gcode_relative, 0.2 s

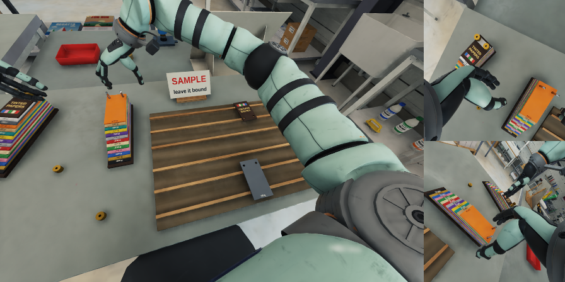R 606 6 133, 2 0 -100, 13 99 0, 71, tips 13 -2 104, 18 81 105, 3 81 105. L 614 192 147, -22 -69 -69, -36 -60 72, 30, tips 13 -18 104, 20 -60 106, 5 -61 105. Base. Head -26 46. Camera 176 -34 428, 46 -30 -84, -42 -90 9

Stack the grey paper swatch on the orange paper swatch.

T1 G91 G1 X-0.3 Y-1.9 Z0.2 A0.1 B0.0 C0.0 S70.5
T2 G91 G1 X-0.2 Y-1.8 Z0.5 A0.0 B0.0 C0.0 S30.1
M100 (base) 0.3 6.2 -0.8
